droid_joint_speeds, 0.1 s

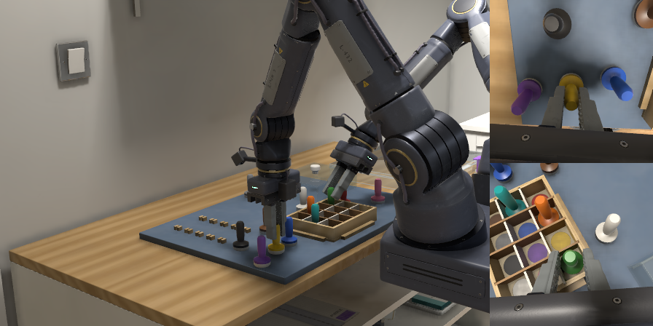R joints 27 47 36 118 -50 12 -26, 444 -50 71, 22 57 -79, 93 -36 0, 28. L joints -13 32 -19 120 -21 30 15, 385 220 65, 0 0 -100, 0 -100 0, 16. Torso joints 526. Base. Camera -535 1257 575, 67 -70 -25, -73 -69 -4

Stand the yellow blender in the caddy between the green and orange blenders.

[0.25, -0.43, 0.37, 0.02, 0.34, 0.61, -0.04, 0.75, -0.30, -0.39, 0.07, -0.16, 0.08, 0.65, 0.12, 0.91, -0.001, 0.000, 0.000, 0.00]
